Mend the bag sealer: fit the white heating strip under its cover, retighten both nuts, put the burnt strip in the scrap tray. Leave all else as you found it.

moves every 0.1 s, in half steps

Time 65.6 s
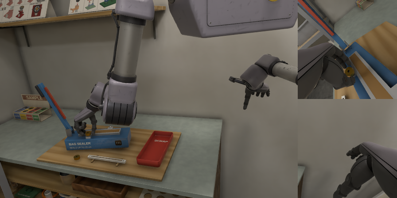C520 R608602490501594534568474569096t515488623i526605624m505606625r484606622l460602603e624552381 L418619478500600499596500472033t515477624i523429625m505429625r489459565l473462558e471561396

L499500498502614499500
L500500497503616498500
L499500498503610498500
L499500498500604497500
L497500500500598497500
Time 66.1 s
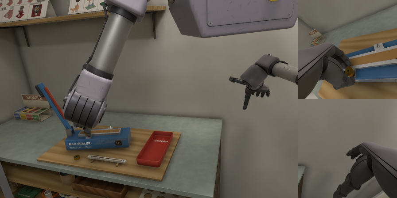C520 R608602490501594534568474569096t515488623i526605624m505606625r484606622l460602603e624552381 L418619478499600499530500405033t515477624i523429625m505429625r489460566l473462560e453551381

L497500500499596496500
L496500498499598496500
L497498500499600496500
L498498501500604497500
L500496503499610496500
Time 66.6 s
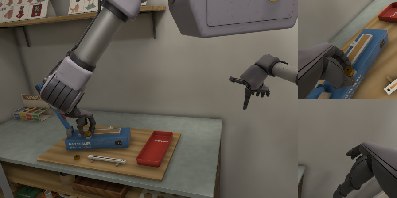C520 R608602490501594534568474569096t515488623i526605624m505606625r484606622l460602603e624552381 L417620477498600499446498416033t515477624i523429625m505429625r489460566l473462560e438543392

L500496503499610496500
L502496503499590496500
L503496500499562496500
L503498500498534497500
hold
